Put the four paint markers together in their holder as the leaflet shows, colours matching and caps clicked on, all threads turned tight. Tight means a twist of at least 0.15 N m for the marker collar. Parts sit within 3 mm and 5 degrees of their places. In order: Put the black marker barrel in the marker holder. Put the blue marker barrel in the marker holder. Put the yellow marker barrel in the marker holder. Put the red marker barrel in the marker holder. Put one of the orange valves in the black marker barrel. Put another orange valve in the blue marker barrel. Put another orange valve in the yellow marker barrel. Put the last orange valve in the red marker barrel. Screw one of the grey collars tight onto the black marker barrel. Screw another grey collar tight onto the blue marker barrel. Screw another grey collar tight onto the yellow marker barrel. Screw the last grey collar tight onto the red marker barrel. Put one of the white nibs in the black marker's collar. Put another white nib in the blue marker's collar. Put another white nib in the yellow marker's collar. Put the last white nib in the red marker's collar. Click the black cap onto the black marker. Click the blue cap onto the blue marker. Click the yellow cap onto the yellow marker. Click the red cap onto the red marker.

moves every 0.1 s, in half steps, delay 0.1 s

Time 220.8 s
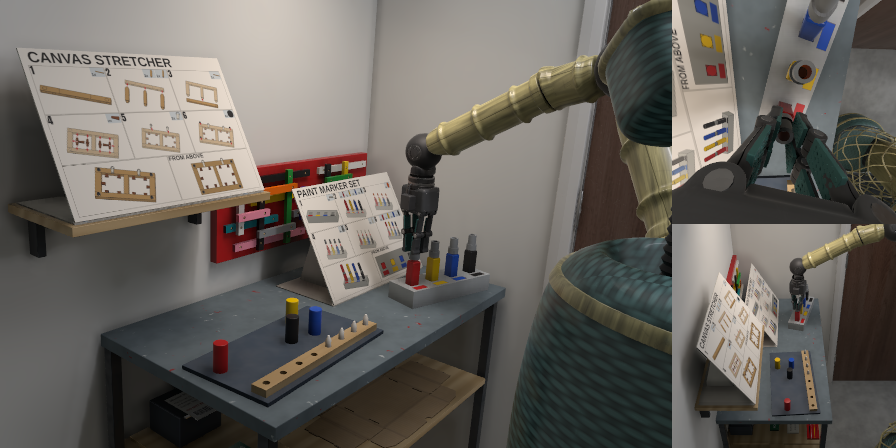C515 R553609614499600500542500409017e627497536

R501498497501532497500
R502498499
hold
R500498500499498498513
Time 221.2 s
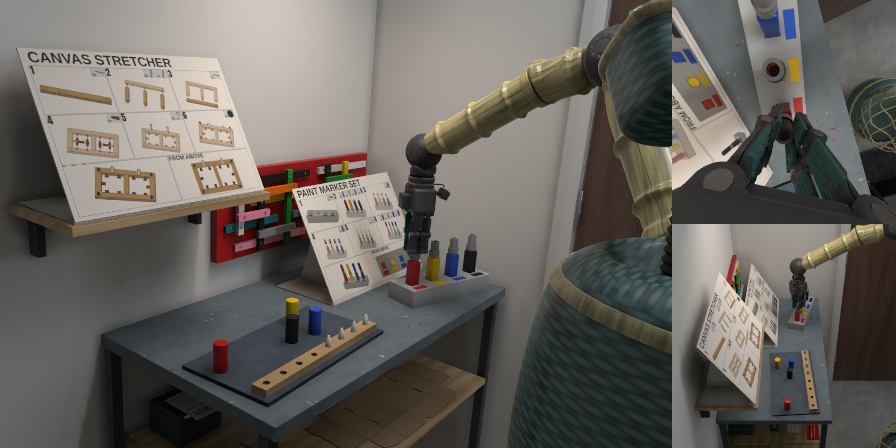C515 R553609614500600500519500402017e624495535

R500498500499488498500
R499498498500472500500
R499500498500442500500e537518522
R499500498500412500500
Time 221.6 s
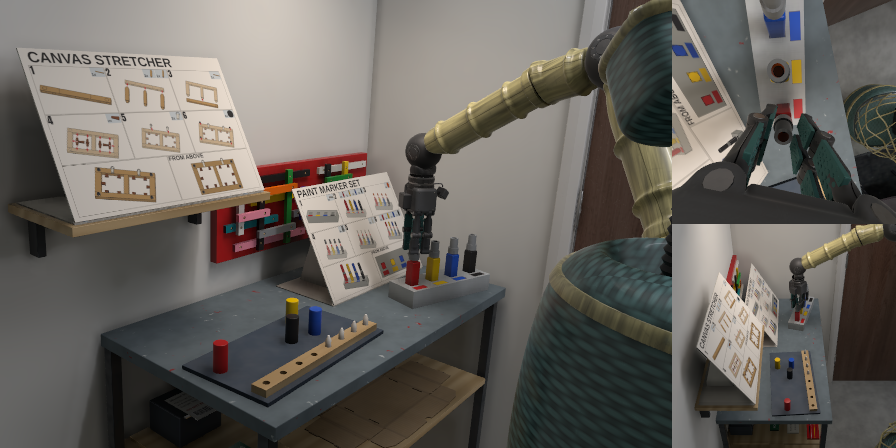C515 R553608614500600500534500406030e628497537

R500500500500396500500e557536539
R500500500498392501500
R499500498498392501500e553544539
R497500499500392500500
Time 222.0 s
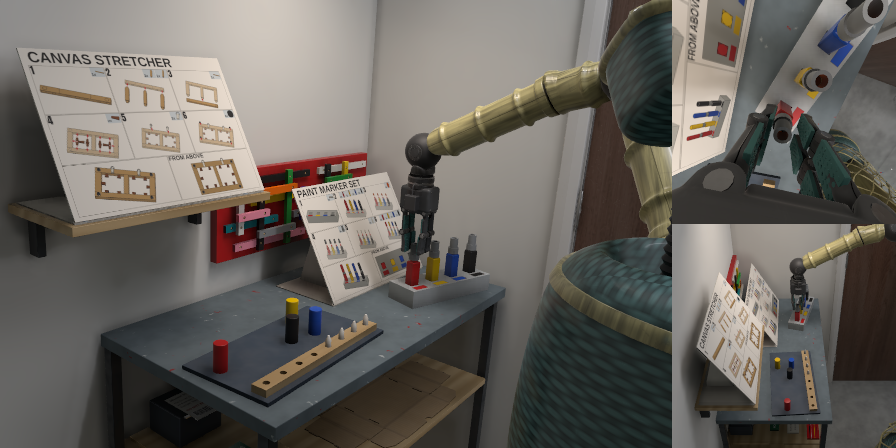C515 R553608614500600500590500457030e640505545

R497500499500392500500e544544534
R499498498500392500500
R500500500498392501500e536544531
R499500498498392501500
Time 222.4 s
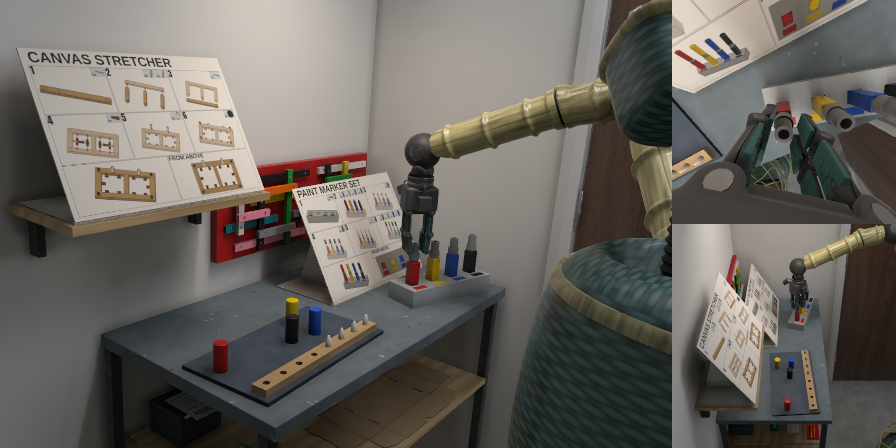C515 R553608614500600500593500536030e649514552

R499500498500392500500e530542527
R499500498500392500500
R499500498498392501500e522540523
R497500499498392501500
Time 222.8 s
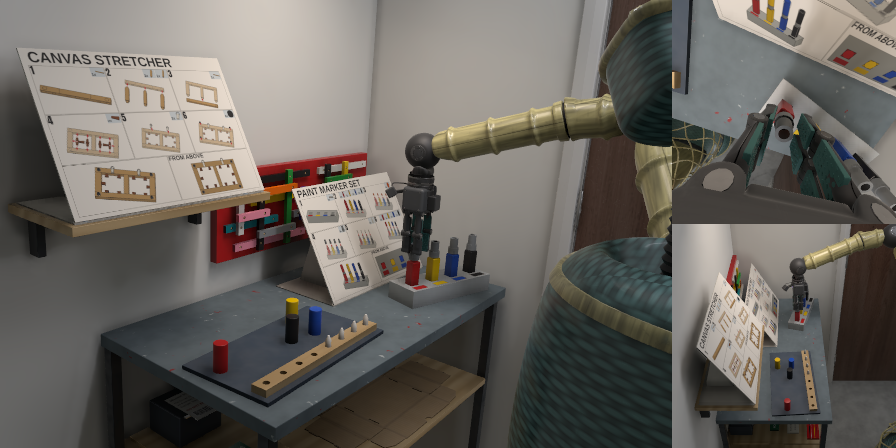C515 R553608614500600500538500592030e655523557

R498498501500394500500e518538518
R499498498500392500500
R499500498500392500500
R499500498500392500500e512530514
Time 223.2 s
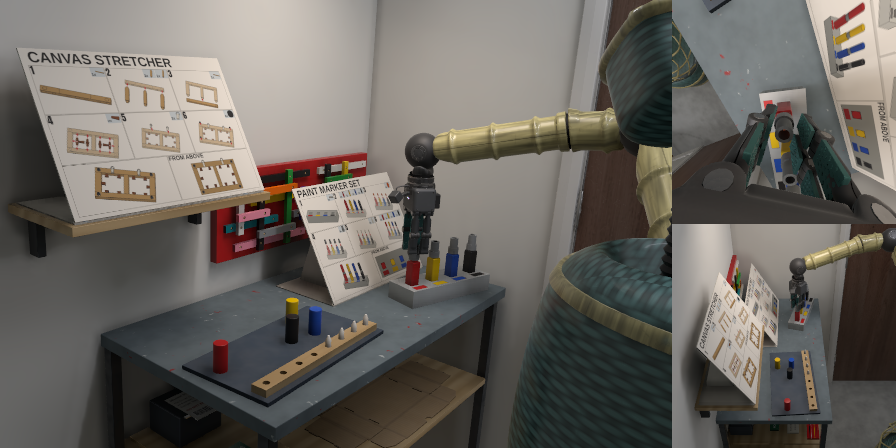C515 R553608614500600500459500591030e658530560

R497498499500392500500
R499500498498392501500e511532515
R499500498498394501500
R500500500500396500500e507528512
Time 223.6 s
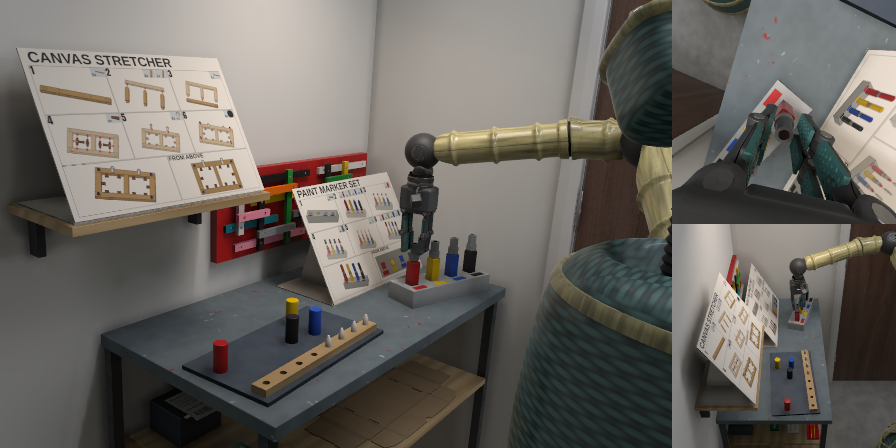C515 R553608614500600500410500543030e660535562

R499498498500396500500
R499500498500396500500
R499498498500396500500e506522509
R499498498500396500500
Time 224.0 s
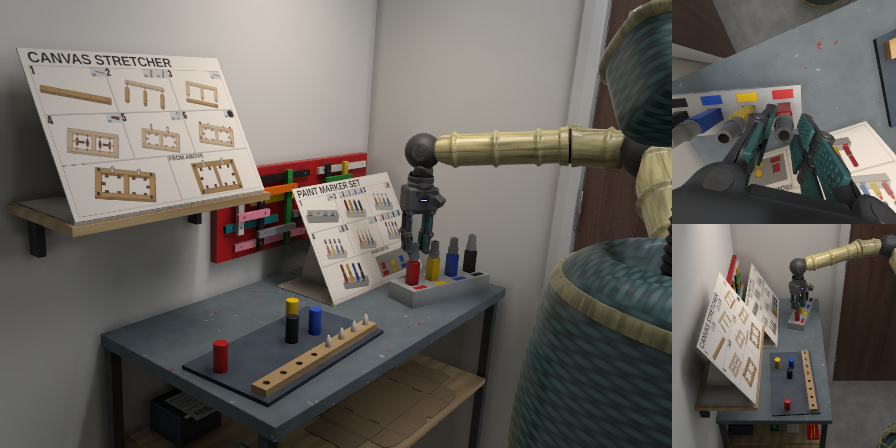C515 R553609614500600500406500467030e662540564

R499500498499416498470
R500500500500456500500
R497498499500508500500e501504502
R499498498500560500500e497494499
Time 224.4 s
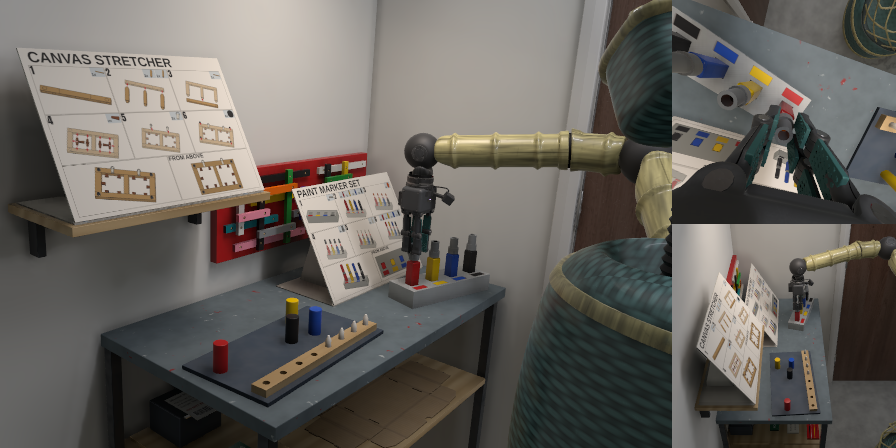C515 R553608614500600500440500420018e663543565

R500500500500592500500
R499498498500602500500
R499498498502604499500e494480491
R499498498502604499500
